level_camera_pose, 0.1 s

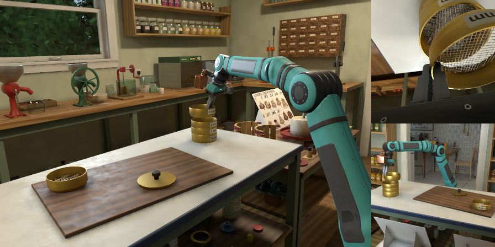R 106 262 1444, -35 90 25, -59 0 -81, 4. Camera 1283, -1 23 97, 100 4 0
R526565611465590525441500419004

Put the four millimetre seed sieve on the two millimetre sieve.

R528567615464590524445500417000
